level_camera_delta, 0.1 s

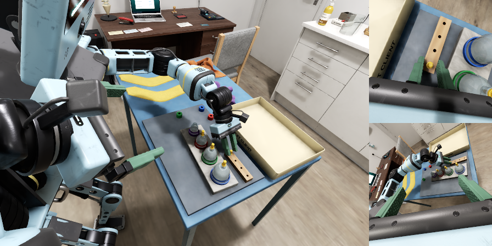R -63 218 221, 51 50 70, 57 41 -71, 110. L 218 586 463, 33 83 -46, -82 0 -58, 27. Base. Camera 638, 5 70 71, 100 -7 0

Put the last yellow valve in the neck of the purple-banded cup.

R500500500 L500501500500500500473
